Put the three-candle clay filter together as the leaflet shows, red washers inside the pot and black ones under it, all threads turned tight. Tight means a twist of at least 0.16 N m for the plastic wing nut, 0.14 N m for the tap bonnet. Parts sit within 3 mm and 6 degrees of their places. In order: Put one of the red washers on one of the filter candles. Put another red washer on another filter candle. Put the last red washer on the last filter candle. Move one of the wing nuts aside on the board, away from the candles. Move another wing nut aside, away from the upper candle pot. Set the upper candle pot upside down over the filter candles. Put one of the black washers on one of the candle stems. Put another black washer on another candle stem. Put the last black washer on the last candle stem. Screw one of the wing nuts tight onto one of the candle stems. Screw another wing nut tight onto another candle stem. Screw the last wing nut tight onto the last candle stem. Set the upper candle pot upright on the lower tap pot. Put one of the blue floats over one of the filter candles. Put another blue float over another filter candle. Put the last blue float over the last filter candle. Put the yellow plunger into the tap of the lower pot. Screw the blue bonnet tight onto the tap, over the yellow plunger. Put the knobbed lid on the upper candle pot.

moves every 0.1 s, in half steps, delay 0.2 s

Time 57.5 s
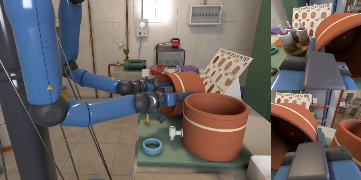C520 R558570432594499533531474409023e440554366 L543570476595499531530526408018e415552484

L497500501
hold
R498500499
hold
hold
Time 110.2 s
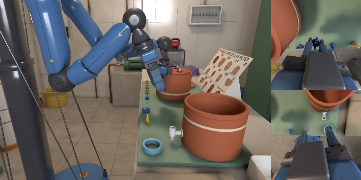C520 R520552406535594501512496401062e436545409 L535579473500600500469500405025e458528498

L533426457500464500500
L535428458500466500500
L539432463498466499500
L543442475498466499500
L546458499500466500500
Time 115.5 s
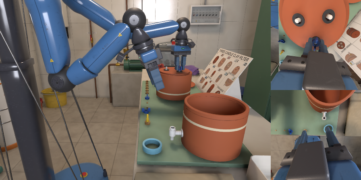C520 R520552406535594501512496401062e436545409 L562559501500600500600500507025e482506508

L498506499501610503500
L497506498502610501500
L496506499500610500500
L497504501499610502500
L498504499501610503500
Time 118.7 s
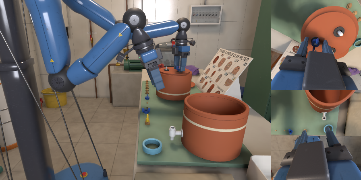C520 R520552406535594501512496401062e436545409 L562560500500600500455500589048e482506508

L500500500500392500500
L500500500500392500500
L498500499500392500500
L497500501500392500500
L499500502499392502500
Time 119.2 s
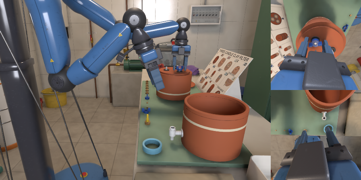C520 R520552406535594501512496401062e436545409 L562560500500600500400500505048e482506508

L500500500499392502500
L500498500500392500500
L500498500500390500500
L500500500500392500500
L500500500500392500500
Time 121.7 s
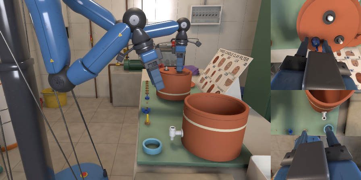C520 R520552406535594501512496401062e436545409 L562560500500600500531500595048e482506508

hold
hold
L500500500500508500500
L500500500501546498493
L500500500501588498504
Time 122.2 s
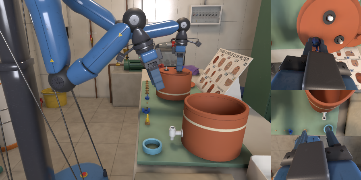C520 R520552406535594501512496401062e436545409 L562560501500600500531500595025e482506508

L500500500500604500500
L500500500500608500500
L498500499500608500500
L498500499500608500500
L498500499500610500500
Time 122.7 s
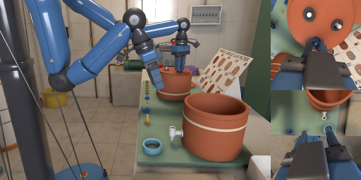C520 R520552406535594501512496401062e436545409 L562560501500600500588500547025e482506508

L498500499500610500500
L498500499499608502500
L497500498499608502500
L497500498499608502500
L497500498500608500500
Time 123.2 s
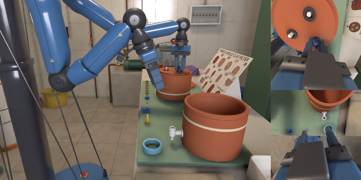C520 R520552406535594501512496401062e436545409 L562560501500600500585500447025e482506508

L497500498500608500500
L496500499499610502500
L496500499499610502500
L497500501499608502500
L497500501499608502500
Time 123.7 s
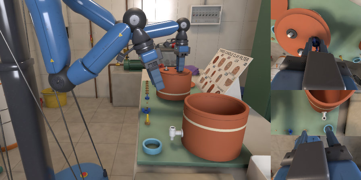C520 R520552406535594501512496401062e436545409 L562560500501600500497500400025e482506508

L497500501500608500500
L497500501500608500500
L497500501500608500500
L497500501499610502500
L497500501501610503500
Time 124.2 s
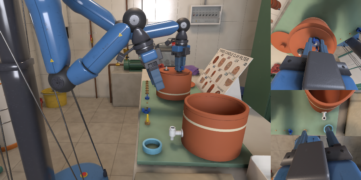C520 R520552406535594501512496401062e436545409 L562560500501600500412500452025e482506508

L499500502500608500500
L499500502500608500500
L499500502500608500500
L499500502500608500500
L499500502500608500500
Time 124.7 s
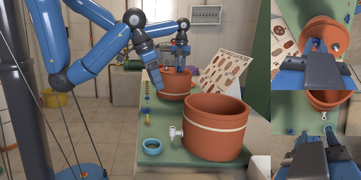C520 R520552406535594501512496401062e436545409 L562560500500600500414500552025e482506508

L500500500500600500523
L500500500500562500500
L500498500500522500500
hold
hold
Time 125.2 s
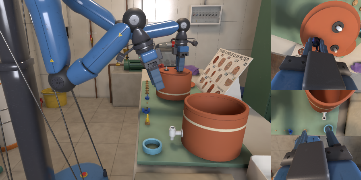C520 R520552406535594501512496401062e436545409 L562560501500600500486500599029e482506508

hold
hold
hold
L500500500500454500500
L500500500500408500500
L500500500500394500500
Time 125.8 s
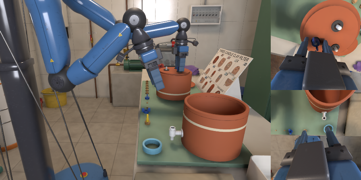C520 R520552406535594501512496401062e436545409 L562560500500600500483500599048e482506508

L498500499500392500500
L498500499500392500500
L500500500500394500500
L500498500500392500500
L499498502500392500500
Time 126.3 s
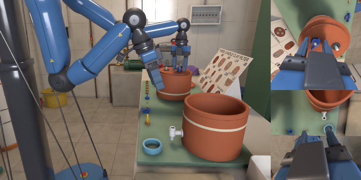C520 R520552406535594501512496401062e436545409 L562560500500600500407500537048e482506508

L499500502500394500500
L500500500500394500500
L498500499500392500500
L498498499500392500500
L500500500499394502500
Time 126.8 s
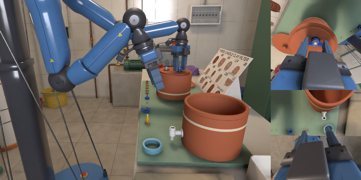C520 R520552406535594501512496401062e436545409 L562560500500600500421500439048e482506508

L500500500500392500500
L500500500500392500500
L500500500500394500500
L500498500500394500500
L500498500500392500500
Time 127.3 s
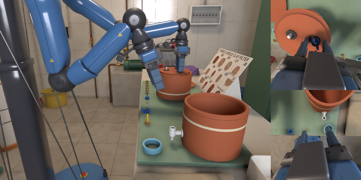C520 R520552406535594501512496401062e436545409 L562560500500600500512500401048e482506508

L500498500500392500500
L500500500500400500500
L500500500500438500500
hold
hold
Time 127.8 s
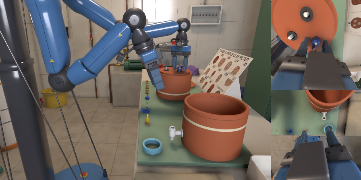C520 R520552406535594501512496401062e436545409 L562560500500600500588500453048e482506508

L497500501500500500472
hold
L500498500
hold
hold
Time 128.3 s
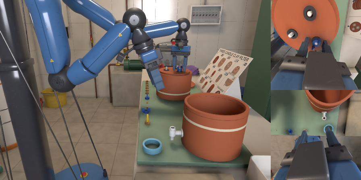C520 R520552406535594501512496401062e436545409 L562560501500600500590500457038e482506508

hold
L497500501500508500500
L497500501498546499493
L500500500500586500504
L500500500500604500500
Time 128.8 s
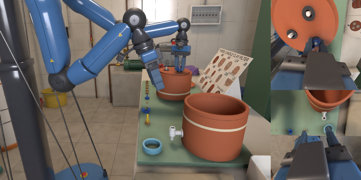C520 R520552406535594501512496401062e436545409 L562560500500600500586500450025e482506508

L498500499500608500500
L498500499500608500500
L498500499500608500500
L498500499500606500500
L498500499499606502500
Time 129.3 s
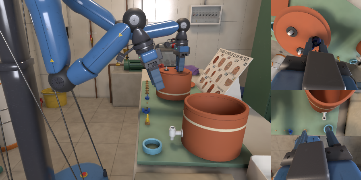C520 R520552406535594501512496401062e436545409 L562560501500600500505500400025e482506508

L498500499499608502500
L498500499500608500500
L498500499500608500500
L498500499499608502500
L498500499499608502500
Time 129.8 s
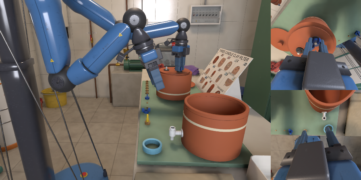C520 R520552406535594501512496401062e436545409 L562560501500600500417501445025e482506508

L498500499500606500500
L498500499500606500500
L498500499499608502500
L497500501499608502500
L496500499500608500500
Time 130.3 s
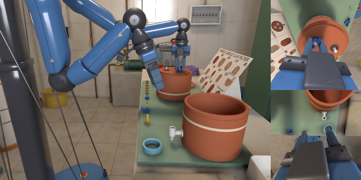C520 R520552406535594501512496401062e436545409 L562560501500600500410500543025e482506508

L496500499500608500500
L497500501500600500523
L497500501499562502500
hold
L497500501502502501500
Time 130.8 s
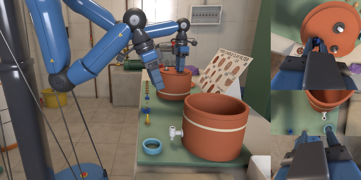C520 R520552406535594501512496401062e436545409 L562560500500600500484500599025e482506508

hold
L500498500500500500500
L500498500
hold
hold
L500500500500454500500
